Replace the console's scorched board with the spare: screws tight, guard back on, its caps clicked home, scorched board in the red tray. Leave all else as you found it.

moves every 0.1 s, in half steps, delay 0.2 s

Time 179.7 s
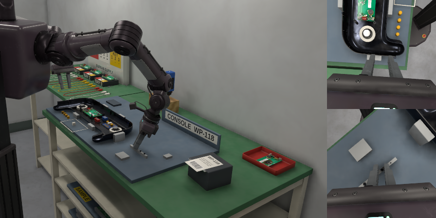C520 R480657567458591498494500600013e473541527 L377635690521594472420500440031e301542671

hold
R499498499500500500487
hold
hold
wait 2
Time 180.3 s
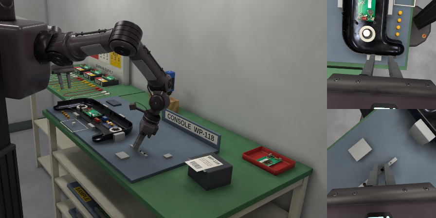C520 R480657567458591498494500600013e473541527 L377635690521594473420500440031e301542671

hold
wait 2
R497486500
R494474503500502500500e492498488
R479466522500508500500
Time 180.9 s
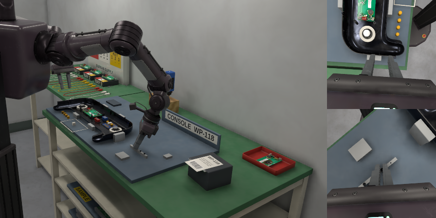C520 R480657567458591498494500600006e473541527 L377635690521594473420500440031e301542671

R461462547500514500500
R440464577500520500500
R425470599500526500500
R418478609500528500500
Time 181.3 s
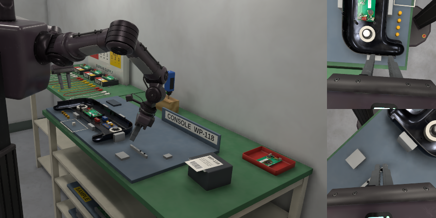C520 R474649575458591501502500600006e471540524 L377635689521594473420500440031e301542671

R417486607500530500500
R418492609501530501500
R418496609501530501500
R418498609500532500500
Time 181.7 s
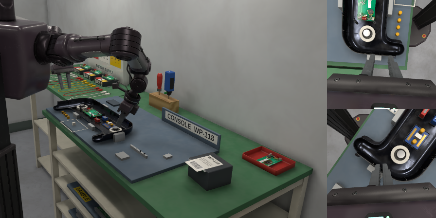C520 R456645599459591510524500597006e473545526 L377635690521594472420500440031e301542671

R418498609500532500500
R418498609501530499500
R418498609501530499500
R418498609501530501500e516560624
